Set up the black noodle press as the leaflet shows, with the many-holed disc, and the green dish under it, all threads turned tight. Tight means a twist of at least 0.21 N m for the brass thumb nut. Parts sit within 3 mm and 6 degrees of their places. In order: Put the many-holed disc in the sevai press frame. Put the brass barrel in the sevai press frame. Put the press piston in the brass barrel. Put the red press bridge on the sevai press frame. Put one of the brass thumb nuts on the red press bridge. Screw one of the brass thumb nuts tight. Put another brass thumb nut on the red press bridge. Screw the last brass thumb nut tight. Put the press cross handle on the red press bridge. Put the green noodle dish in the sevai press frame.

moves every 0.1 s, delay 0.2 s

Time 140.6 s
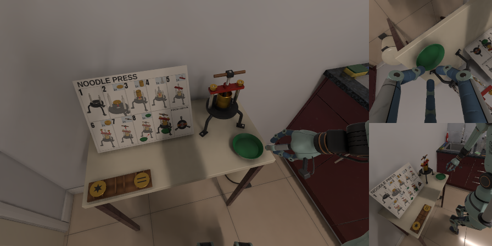C552 R579636328459580543444440557026t500479647i519511646m482511647e567515264

R502511498
R501505499
hold
hold
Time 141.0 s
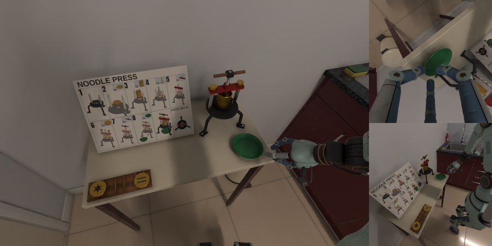C552 R582643327457578545446438557026t500479647i519511646m482511647e575519270

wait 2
R498504503
R496509505
R494515508
R493519511
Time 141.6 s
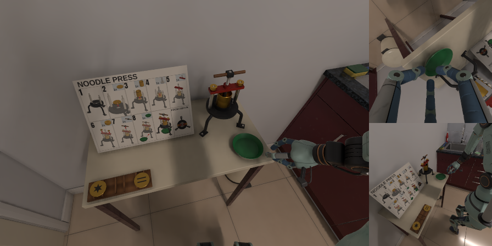C552 R581644327458579545446438557026t500479647i519511646m482511647e575520271

R492518511
R493515508
R494512506
R495509505
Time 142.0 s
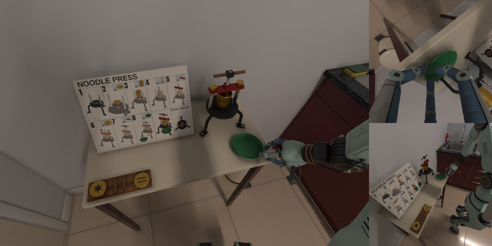C552 R578651332457579545446438557026t500479647i519511646m482511647e577524278

R497506503
hold
hold
R500500500
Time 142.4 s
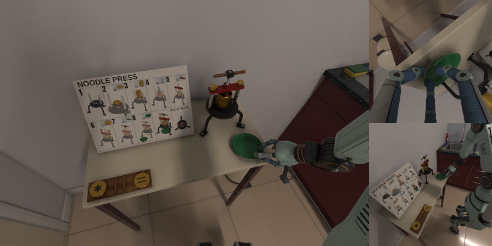C552 R576656334457579545446438557026t500479647i519511646m482511647e578527281

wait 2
R501501500t500506500i496498500m504498500
R501501499
R501502498t500506500i496498500m504497500
R501502498t500506500i496498500m504497500
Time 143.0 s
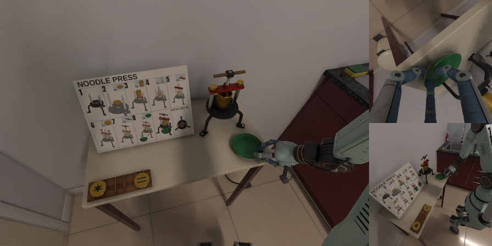C552 R576656334458579545446438557022t500482647i517510647m483510647e578527282

R501501499t500506500i496498500m504497500
Rt500506500i496497500m505497500
Rt500506500i496497500m505497500
Rt500500499i496497500m505497500
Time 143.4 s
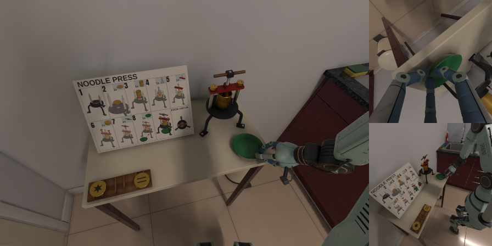C552 R577657333458579545446438557010t500489647i512507647m488507647e579528282

R500497501i499499500m506496499
R499495501t500500499m506495499
R494493503500501500500t500509497i492495496m508495495
R488492505500503500500t500516493i485491490m514491489
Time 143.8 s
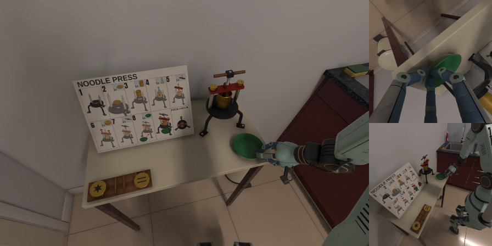C552 R577656333458579545446438557005t500488647i510506647m493505648e579527281

R479492508500506500500t500520489i480488485m519488484
R471495510500508500500i481488486
R468497513500510500500i482488487m517488486
R466500515500510500500t500517490
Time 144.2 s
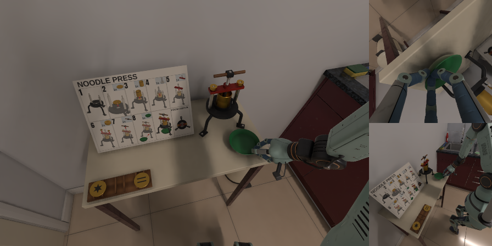C552 R570653336461579548450438561000t500492647i507505645m495505646e574524280

R467502520500510500500
R471502523500511500500
R477502526500509500500
R483501527500506500500
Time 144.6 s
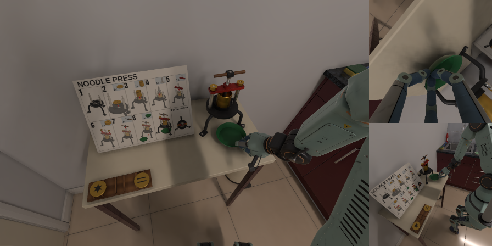C552 R556653344469579553460438568000t500492647i506505645m495505646e564523281

R489501527501504500500
R492501526
R494500522
R496499518
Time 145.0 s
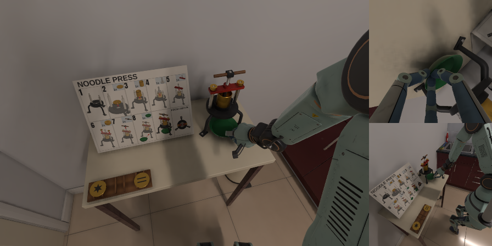C552 R549654356473579556466438571000t500492647i506505645m495505646e558525285

R498500511
R499500505
R500499502
R500500501
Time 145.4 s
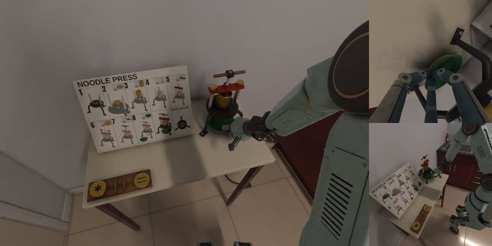C552 R547654363473579556466438571000t500492647i506505645m495505646e557527288

hold
hold
hold
R500500502
R499502505
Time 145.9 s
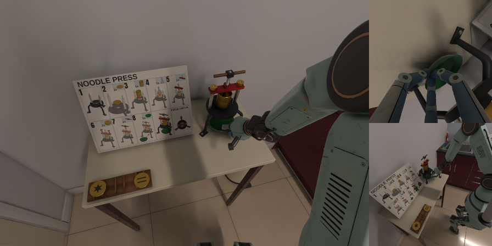C552 R547654363473579556466438571000t500492647i506505645m495505646e557528289

R498504508
R498505509
R499505508
R500505506
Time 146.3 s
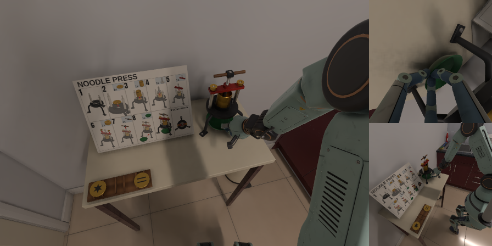C552 R546655366473579556466438571000t500492647i506505645m495505646e557529290

R500504503
hold
hold
hold
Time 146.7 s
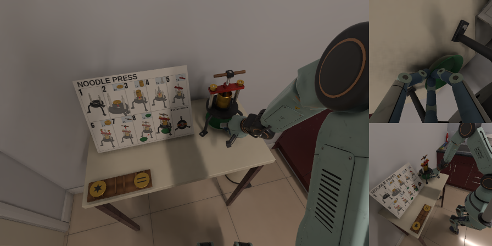C552 R546657368473579556466438571000t500492647i506505645m495505646e557531293

hold
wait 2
Rt500509495i491494494m509493494
Rt500501500i499500500m501500500
Rt500498500i502501500m498501500
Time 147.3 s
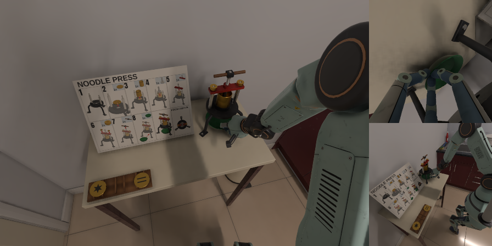C552 R546657368473579556466438571000t500492647i506505645m495505646e557531293

R500501500t500496500i504501500m497502500
Rt500491500i507503500m492503500
Rt500491500i508502501m490503500
Rt500495499m492502500
